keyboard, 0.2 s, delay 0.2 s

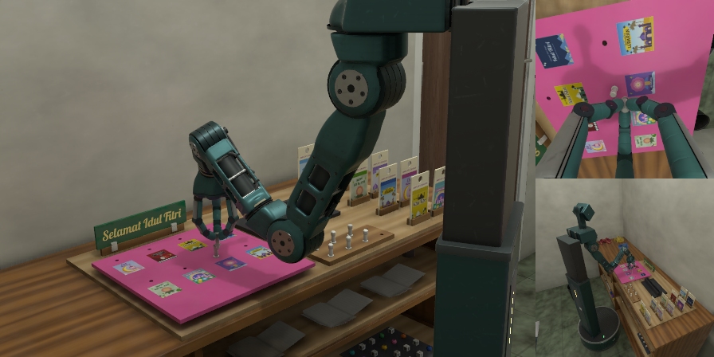R -136 572 1402, 0 100 0, 3 0 -100, 5, tips 0 -10 151, 10 6 151, -10 6 151. Base. Camera 676, -1 30 95, 100 4 0

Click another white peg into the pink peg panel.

> a22 f7 s11 q2 z7
